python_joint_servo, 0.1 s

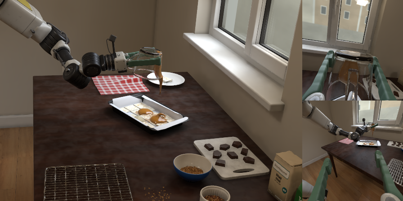R joints 48 52 -28 130 -43 16 -131, 422 -83 292, 7 98 -17, 99 -5 11, 124. L joints 60 44 -52 89 73 -38 23, 726 589 290, 75 64 14, 65 -76 0, 105. Torso joints 424. Camera 1495 -806 794, -44 80 -40, 86 51 6
right.servo_j([0.843, 0.914, -0.485, 2.270, -0.748, 0.282, -2.287])
right.gripper.move(0.124)
left.servo_j([1.044, 0.761, -0.904, 1.554, 1.274, -0.671, 0.399])
left.gripper.move(0.105)
torso.move(0.424)

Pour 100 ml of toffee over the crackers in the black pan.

right.servo_j([0.839, 0.916, -0.485, 2.269, -0.746, 0.283, -2.290])
left.servo_j([1.014, 0.748, -0.838, 1.579, 1.251, -0.629, 0.369])
left.gripper.move(0.096)
torso.move(0.425)
